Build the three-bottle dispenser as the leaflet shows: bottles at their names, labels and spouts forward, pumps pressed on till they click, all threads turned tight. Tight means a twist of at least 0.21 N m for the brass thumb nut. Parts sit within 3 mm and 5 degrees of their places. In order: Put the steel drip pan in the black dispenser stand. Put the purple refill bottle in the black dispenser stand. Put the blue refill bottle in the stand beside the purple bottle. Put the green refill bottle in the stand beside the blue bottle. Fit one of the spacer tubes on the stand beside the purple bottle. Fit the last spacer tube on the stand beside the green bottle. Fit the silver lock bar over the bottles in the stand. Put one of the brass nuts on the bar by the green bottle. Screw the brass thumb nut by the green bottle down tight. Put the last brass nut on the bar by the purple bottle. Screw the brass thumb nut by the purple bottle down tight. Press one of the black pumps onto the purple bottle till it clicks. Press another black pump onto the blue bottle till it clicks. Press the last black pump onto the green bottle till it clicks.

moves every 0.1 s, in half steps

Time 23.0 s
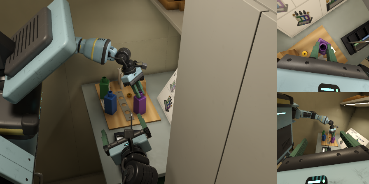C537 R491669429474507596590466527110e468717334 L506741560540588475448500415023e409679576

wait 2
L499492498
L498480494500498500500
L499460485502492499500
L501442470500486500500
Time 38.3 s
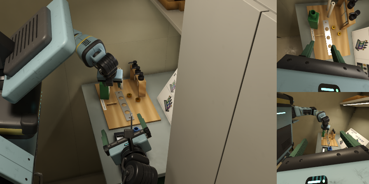C537 R491669429474507596590466527110e468717334 L470726561500587549600501498057e410665577

L450514611496464501500
L455514606496466499500
L461516591496470499500
L471510573497476499500
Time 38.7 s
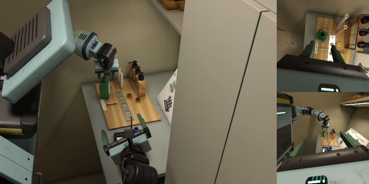C537 R491669429474507596590466527110e467717334 L460729583489589544597501522057e395667579

L480506549500482500500
L488504527500490500500
L496502512
hold
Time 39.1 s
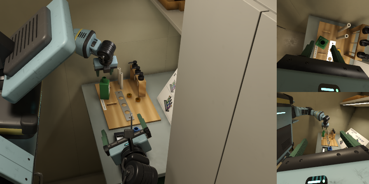C537 R491669429474507596590466527110e467717334 L458730588486589543596501529057e392667579

hold
L500510500500500500484
L499522504
L497534509
